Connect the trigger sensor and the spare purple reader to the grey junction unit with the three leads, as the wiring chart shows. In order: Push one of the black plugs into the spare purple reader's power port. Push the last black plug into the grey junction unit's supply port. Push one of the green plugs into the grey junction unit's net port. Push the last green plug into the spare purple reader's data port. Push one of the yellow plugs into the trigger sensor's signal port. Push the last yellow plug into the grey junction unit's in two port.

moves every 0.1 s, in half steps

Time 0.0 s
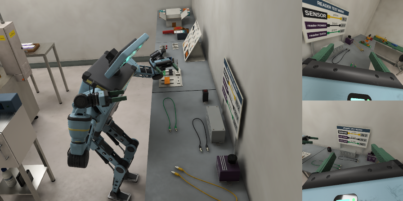C535 R452686529597507522523472407110e384752488 L514716634538511408408493461110e491769733

hold
hold
B500498501
B500495502
B501493502
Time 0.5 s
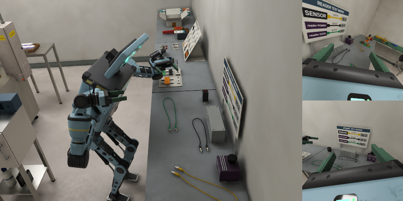C535 R452686528597507522523472407110e384752487 L513716633538511408408493461110e490769732

B501491503
B501489504
B501487505
B502485506
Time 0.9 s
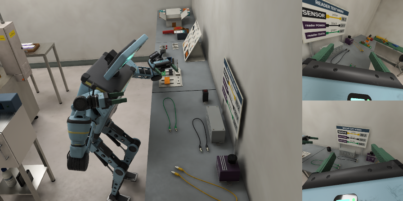C535 R453686524597507523524472407110e385752483 L512716630540511409409493460110e488769729

B502483506
B502481507
B502479508
B503477509
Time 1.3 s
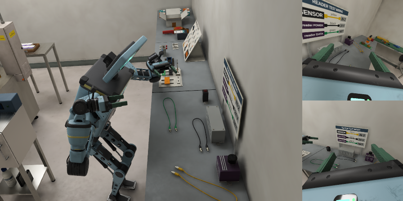C535 R453686517596507525526472408110e387752475 L511716624542511410410493458110e484769723

B503475509
B503473510
B503472510
B503470511
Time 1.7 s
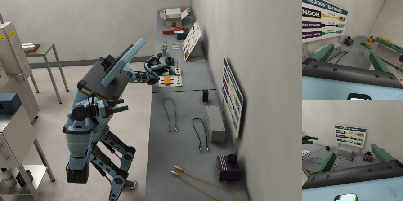C535 R455686507596507528529472409110e389752463 L509716616544511411411493455110e480769714

B503469511
B504468512
B504466513
B504465513
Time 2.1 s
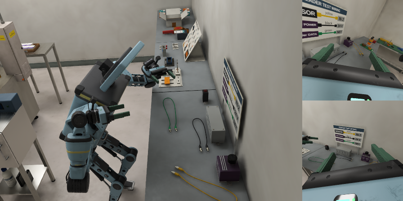C535 R457686495595507532533472410110e393752449 L507716606548511413413493452110e474769703

B504464513
B504463514
B504462514
B504461514
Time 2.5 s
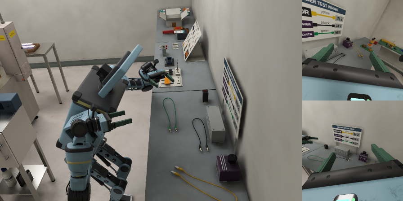C535 R459686482593507536536472411110e397752434 L505716595551511415415493448110e468769691

B505460515
B505460515
B505460515
B504459515
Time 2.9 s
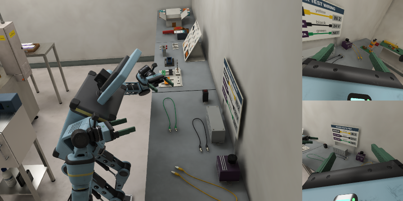C535 R463686467591507540540472413110e403752417 L504716582555511417417493444110e463769677

B504459515
B505459515
B505459515
B505459515
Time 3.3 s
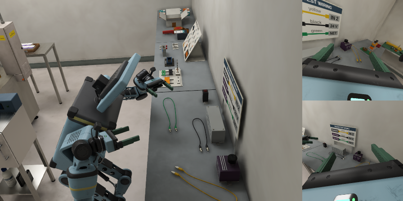C535 R468686453590507544544472415110e410752400 L503716570559511420420493441110e457769662

B504460515
B504460515
B504460515
B505461514
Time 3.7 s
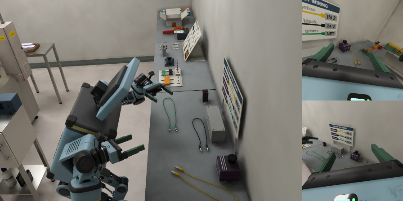C535 R472686439587507548548472417110e417752384 L502716558562511422423493437110e453769648

B505462514
B504463514
B504464514
B504465513
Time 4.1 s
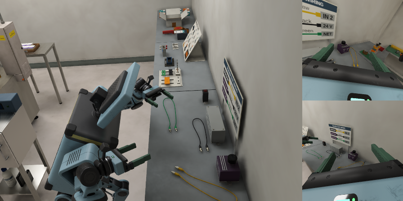C535 R477686427585507552551472419110e425752369 L502716546565511425425493434110e449769634

B504466512
B504467512
B503468512
B503470511
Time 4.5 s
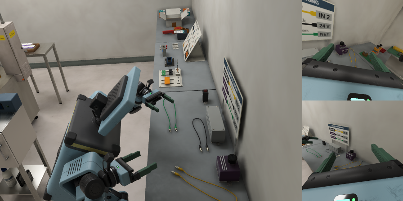C535 R482686416583507555554472421110e432752356 L503716536568511427428493431110e446769622

B503472510
B503474510
B503475510
B503477509
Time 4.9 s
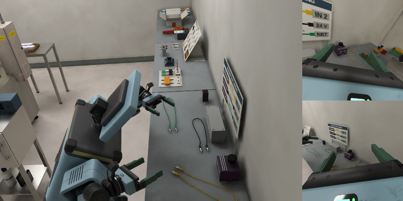C535 R486686408582507557557472422110e438752346 L503716528570511430430493429110e445769612

B502478508
B502480507
B502483506
B502485505
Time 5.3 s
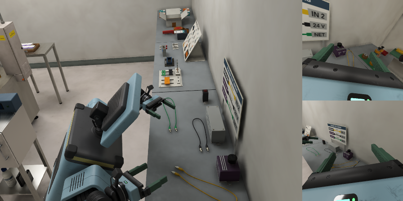C535 R490686401581507559558472424110e443752338 L504716522572511431431493428110e444769605

B501487505
B501489504
B501491503
B501493503
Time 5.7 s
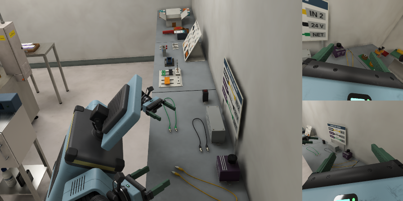C535 R491686398580507560559472424110e445752334 L504716519572511432432493427110e443769601

B500495502
hold
hold
hold
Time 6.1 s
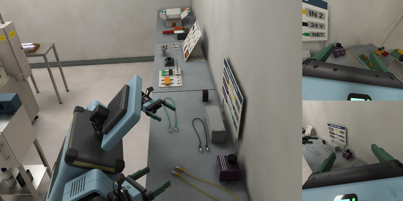C535 R491686397580507560559472424110e446752333 L504716519572511432432493427110e443769599

hold
hold
hold
hold
hold
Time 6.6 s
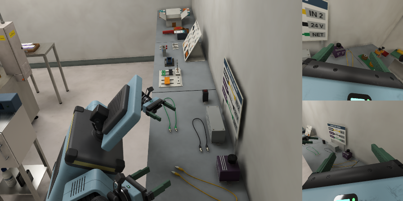C535 R492686397580507560559472424110e446752333 L504716519572511432432493427110e443769600

L518512504502506506495
L539526506505512511486
L561542511509520518500
L578558514512524522488
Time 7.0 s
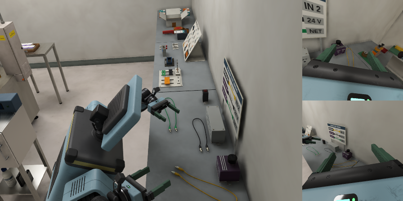C535 R491686397580507560559472424110e446752333 L512721520565519427427490432096e444769599

L588570518517530524500
L591578521523534525488
L587582524529536523500
L580586528534536520488
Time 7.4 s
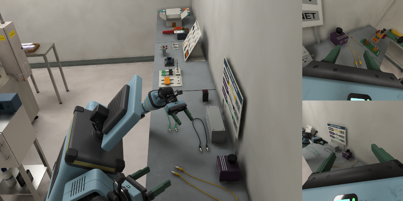C535 R492686398580507560559472424110e446752333 L531737524541541419415486450072e455765594

L570584531537538515500
L562584531537538509488
L550582532538538504500
L540580533539536500492
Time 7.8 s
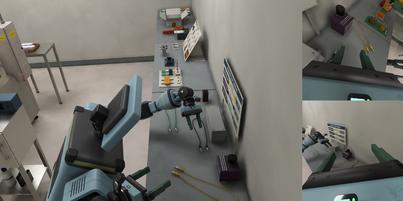C535 R492686398580507560559472424110e446752333 L544756531513565425404489474048e469755584

L531570531536532495500
L524562529531530492495
L517548524525524491500
L509536518519518493500
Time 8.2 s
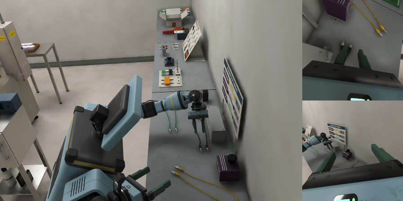C535 R492686397580507560559472424110e446752333 L549769537501580440400497495034e476749578

L506526513511512495500
L504518507507508496500
L503510503
L501504502502502499497
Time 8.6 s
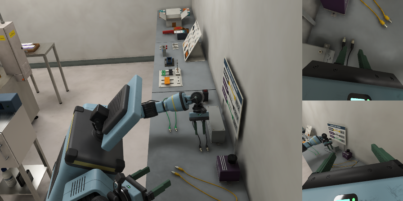C535 R492686398580507560559472424110e446752333 L550773539499583445400500501034e477748577

L500500500500500500497
hold
L500500500
hold
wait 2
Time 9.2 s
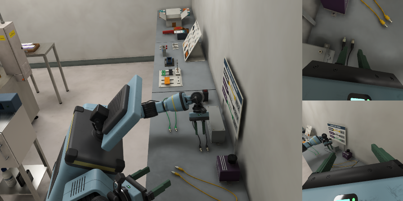C535 R492686398580507560559472424110e446752333 L550773539499583445400500501031e477748577

L499516490500498500500
L498536478500494500500
L496558468501490502500
L496570464501488502500
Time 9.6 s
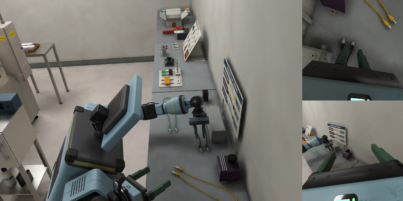C535 R492686397580507560559472424110e446752333 L549780535501584445400500497031e475753577

L497568472500490500500
L498556484e490538492
L501536496
L501522498
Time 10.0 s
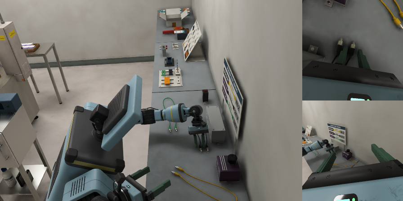C535 R492686398580507560559472424110e446752333 L549792530504584445400500493031e473761576

L500510500
L498504501
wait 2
L500504500
L500508500
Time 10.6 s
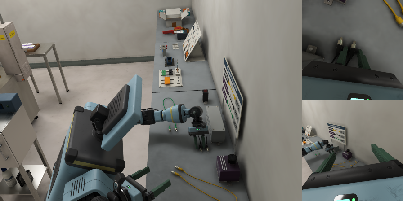C535 R492686398580507560559472424110e446752333 L549793530504584445400500493031e473761576

hold
hold
hold
L500508500501500502469
hold
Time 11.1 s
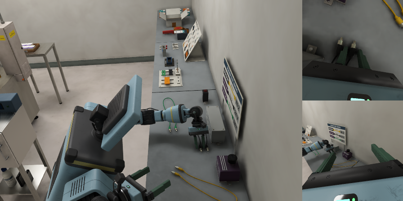C535 R491686397580507560559472424110e446752333 L549793530504583445400500493025e473761575

hold
hold
hold
hold
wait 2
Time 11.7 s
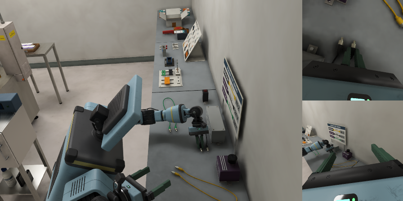C535 R492686397580507560559472424110e446752333 L549793530504583445400500493013e473761575

L494492500500496500500
L488474501501490502500
L481452499500476500500
L472442495500462500500
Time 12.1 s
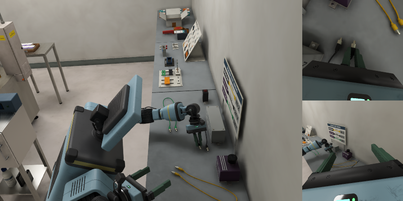C535 R492686397580507560559472424110e446752333 L546786530511584446402500480013e470761579

L471446485500452500500
L475454469498448501500
L487468452498448501500
L496480437501446502500
